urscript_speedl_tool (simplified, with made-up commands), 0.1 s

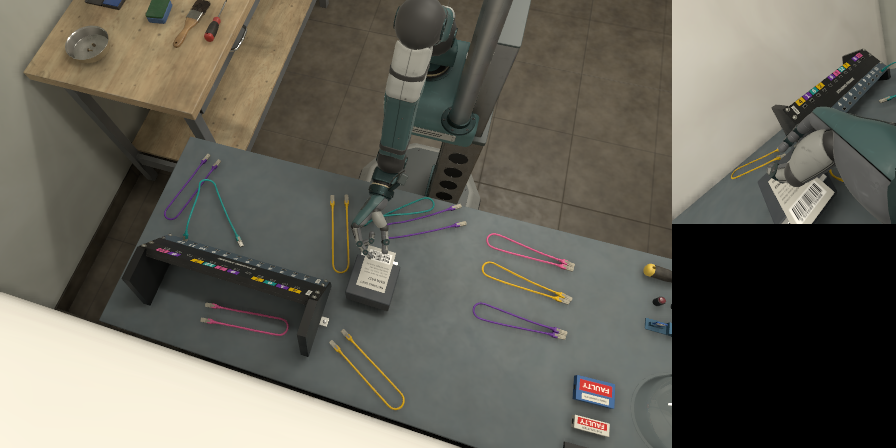R 44 1089 369, 30 35 -89, -95 2 -31, 12, tips 15 28 124, 15 66 125, 6 43 75. Base. Camera 2090, -5 93 38, 100 5 0

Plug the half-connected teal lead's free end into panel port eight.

speedl(in_tool([0.000, 0.000, 0.000, 0.00, 0.00, 0.00]), a=5)
rq_move(223)
set_thumb([0.000, 0.000, 0.000])
set_index([0.000, 0.000, 0.000])
set_middle([0.000, 0.000, 0.000])
set_base([0.275, 0.000, 0.01])
